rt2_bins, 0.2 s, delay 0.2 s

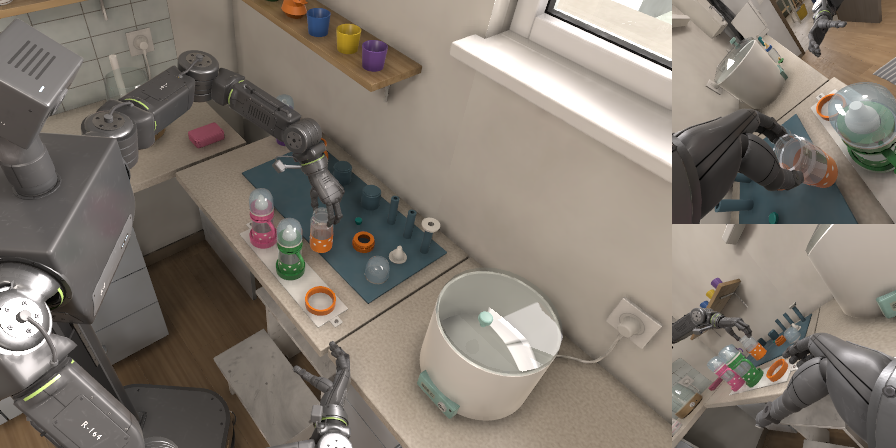R 498 -46 91, -64 76 -13, 76 65 0, 76, tips 13 -5 105, 18 83 105, 3 84 105, -10 84 102, -24 84 88. L 488 308 146, -1 1 -100, -72 70 1, 40, tips 13 -13 105, 20 -67 106, 5 -65 105, -8 -35 47, -18 -35 42. Base. Camera 516 -572 1028, 0 70 -72, 100 5 5

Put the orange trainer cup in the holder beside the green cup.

0 128 128 128 128 128 128 14 128 128 128 128 128 128 128 128 128 128 128 128 128 128 128 128 93 129 128 128 128 173 128 128 128 128 128 128 128 128 128 128 128 128 128 128 128 128 128 128
